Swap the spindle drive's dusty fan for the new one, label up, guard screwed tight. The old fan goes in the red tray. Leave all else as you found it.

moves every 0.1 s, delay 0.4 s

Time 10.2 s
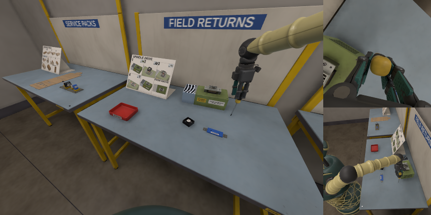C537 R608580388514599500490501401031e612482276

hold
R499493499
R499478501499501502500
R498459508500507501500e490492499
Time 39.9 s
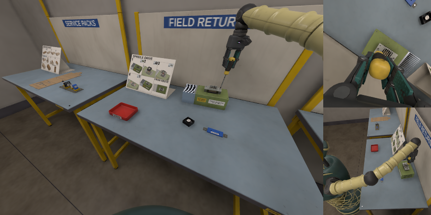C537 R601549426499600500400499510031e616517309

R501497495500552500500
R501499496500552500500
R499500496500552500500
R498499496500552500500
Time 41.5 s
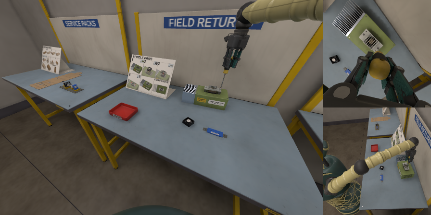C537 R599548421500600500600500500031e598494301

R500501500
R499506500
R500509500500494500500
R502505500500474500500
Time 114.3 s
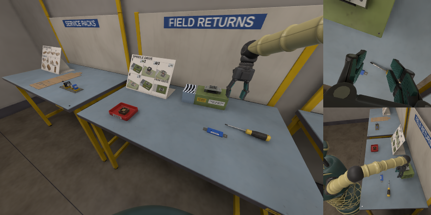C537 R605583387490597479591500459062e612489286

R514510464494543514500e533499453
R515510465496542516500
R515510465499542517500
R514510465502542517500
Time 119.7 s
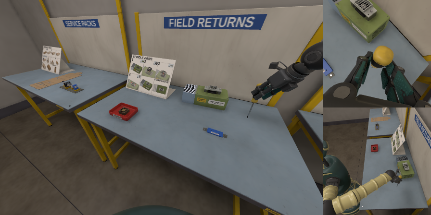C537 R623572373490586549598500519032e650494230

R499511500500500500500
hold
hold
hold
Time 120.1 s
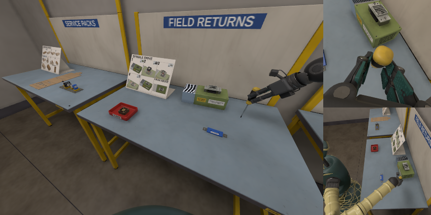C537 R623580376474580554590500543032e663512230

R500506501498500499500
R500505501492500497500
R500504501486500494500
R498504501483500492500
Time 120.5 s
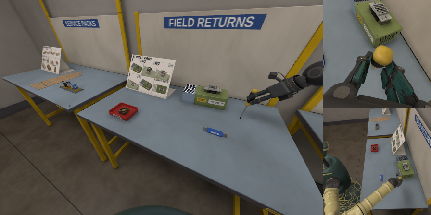C537 R623581376474579555590500543032e663512229

R499504500482500491500
R499504500482500492500
R499504500482500493500
R499504500482500493500
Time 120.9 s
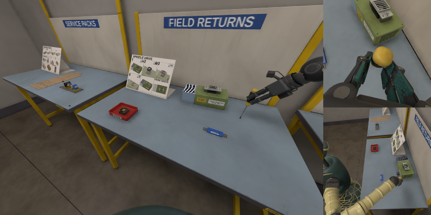C537 R623581377477585548590500543033e660508234

R499504501482500492500e476487535
R499504501482500492500
R499504501483500493500
R499505500489500496500
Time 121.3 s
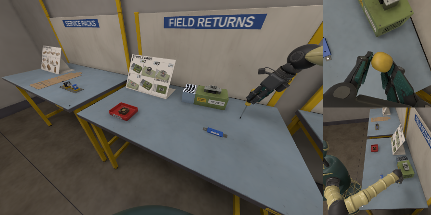C537 R623580377488596527590499543033e649498246

hold
hold
hold
R499493501497498500500
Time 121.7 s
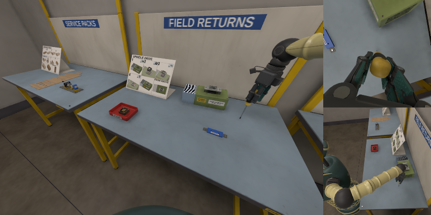C537 R623579378499600505590499543032e639493259

R497480504498493500500
R493464514500479500500
R487455523500464499500e495505517
R484458531500454499500
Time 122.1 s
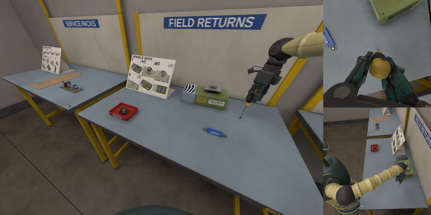C537 R623579378500600502590499543032e638493261

R484464534500450500500
R484468534500449500500
R483472533501449500500e489514533
R482475533501449500500e488516534
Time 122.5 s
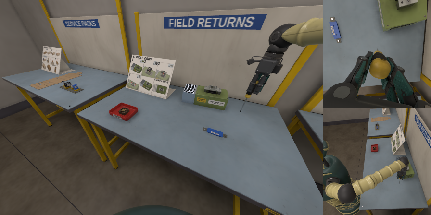C537 R620566383500600500572500569031e636493265

R484478533501450500500e484515535
R484481533501450500500e480514536
R483484533501451500500e478515535
R484488532501452500500e479519536
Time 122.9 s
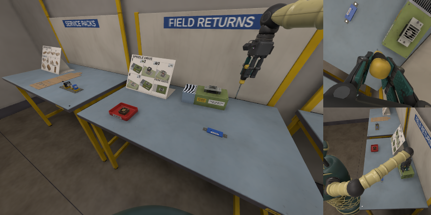C537 R613551398500600500505500600031e631498279

R484494532501452500500e478521536
R485501530501455500500e476519533
R489509522500467499500e483515523
R493514513500480499500
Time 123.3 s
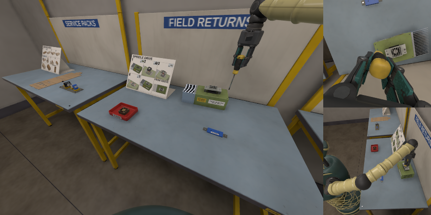C537 R606542412500600500435500576031e623505295

R498510505501491500500
hold
R499499499
hold
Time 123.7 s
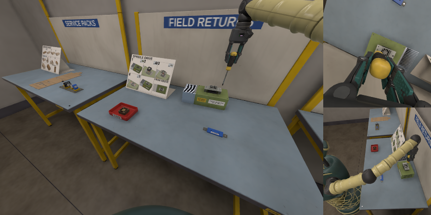C537 R600542424500600499403500523031e614513308

hold
hold
R501505500
R501511501
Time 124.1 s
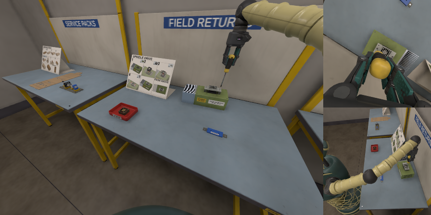C537 R599545426500600500401500515031e614514309

R501512501
R501509501
R500505500
hold
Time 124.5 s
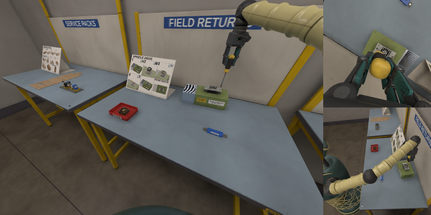C537 R599546426500600500401500515031e614515309

hold
R501505500499521500500
R503505500499543500500e498497498
R503504499499551500500e498495497
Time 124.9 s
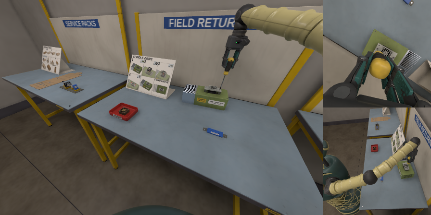C537 R600549426500600500401500515032e616516309

R503504499500552499500e499493495
R502503498500552499500e499491495
R502503498499552499500
R501503498499552499500
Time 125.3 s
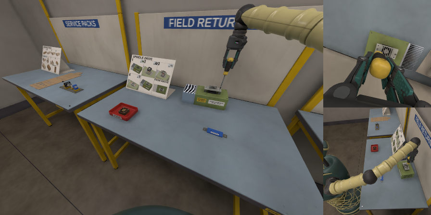C537 R600549426499600500411499545031e615514309

R500503497499552499500
R499503497499552499500e496490494
R499503497499552499500
R498503497499552499500
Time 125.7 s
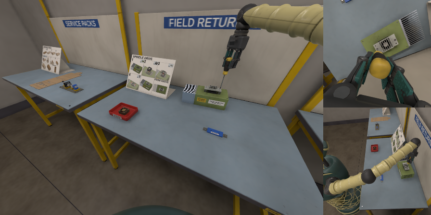C537 R601549425499600500469499595031e614511306

R497503497499552499500e491489496
R497503498499552499500
R497503499499552500500
R496503499499553500500e486489500
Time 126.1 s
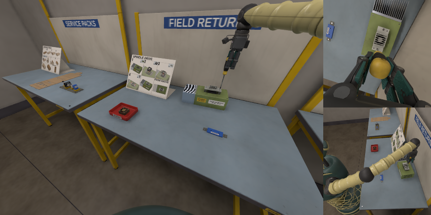C537 R601550423499600500545500589031e612506304

R495503500498554499500e485492501
R495503501498555500500
R495503501499555500500
R495503502499554500500
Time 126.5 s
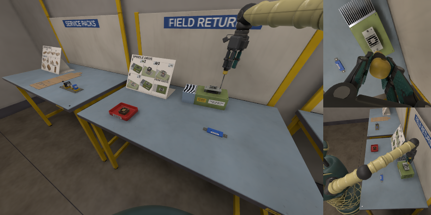C537 R600549422499600501595500532031e607500302

R495503503499555500500e481494504
R496503504499556500500e482496505
R497503504500556500500
R498503504500557501500
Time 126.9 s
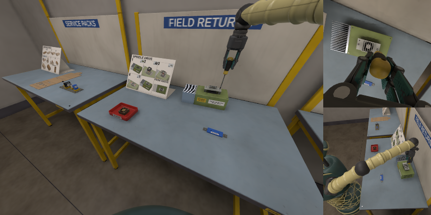C537 R599550422500600501588500452031e600496302

R498503505500557501500
R499503505499557500500e481499506
R500503505500557500500e482500506
R502503504500557500500e482500506
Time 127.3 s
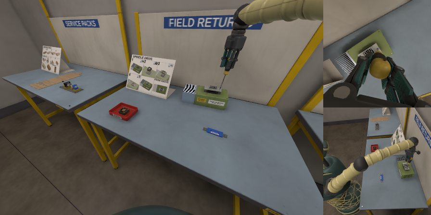C537 R598550423500600500523500403031e592493303

R502503503500557500500e482501506
R502503502500557500500
R501503501500544500500
R500503501499521500500
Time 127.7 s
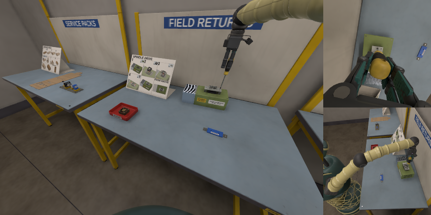C537 R598550425500600500441500419031e583493306

R499503501499506500500
hold
hold
R499499500500497501500
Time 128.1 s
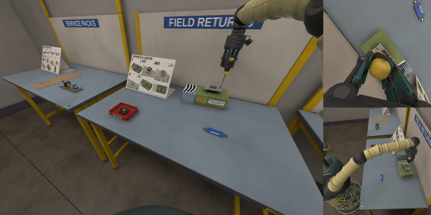C537 R599549426500600501401500484031e576493308

R499496500500492501500
R498494499500475501500
R496494498500456500500
R497497497500447500500e518498494
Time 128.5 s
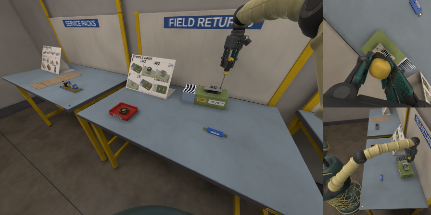C537 R599549426501600500401501490031e575493308

R497499497500445500500
R499499497501445501500
R499499496500445501500
R499499496500444500500e520502494
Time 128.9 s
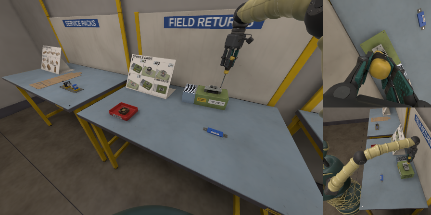C537 R598548426500600500411500454031e578493307

R500500496500444500500e522504494
R501500496500444500500e521505495
R501500496500445500500e520505496
R502500497500445500500
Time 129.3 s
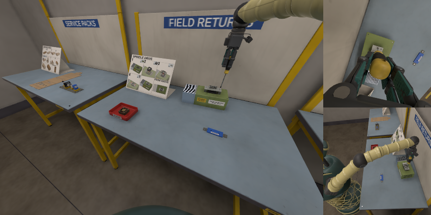C537 R598548424500600500475500403031e586493305

R503500497500444501500
R504500498500445501500
R504499499501446500500e518510499
R503499500501447500500e517511500
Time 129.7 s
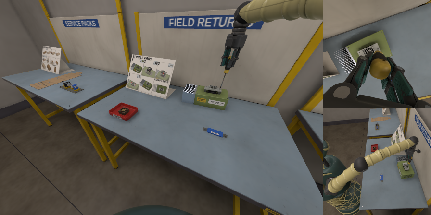C537 R598548423500600500556500417031e595494303

R503500500500447500500
R504500501500447500500
R503500502500447500500e512512503
R503500502501447500500
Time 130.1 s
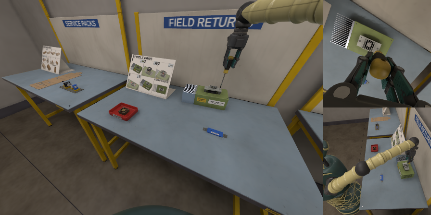C537 R599548422500600500599500486031e603498302

R502500503501447500500
R500500503500447500500e507513505
R500500504500447500500
R501500504500448500500
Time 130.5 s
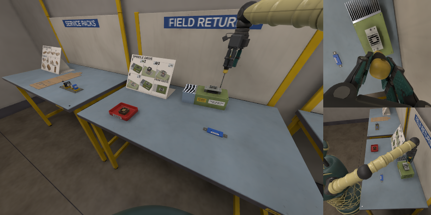C537 R601548422500600500579500562031e608503303

R500499502501459500500
R498499501501479500500
hold
R499500500
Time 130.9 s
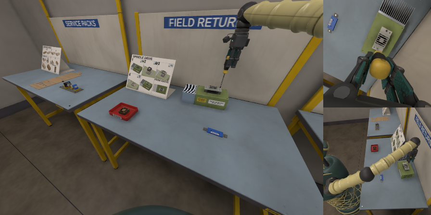C537 R601548424500600500510500599031e612508305

hold
R500499500500500500500
hold
R500501500
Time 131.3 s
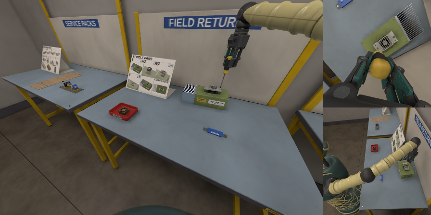C537 R601548425500600500472500596031e612509306

R501502500
R501504500e504505501
R500507500500502500500
R500506498500519500500
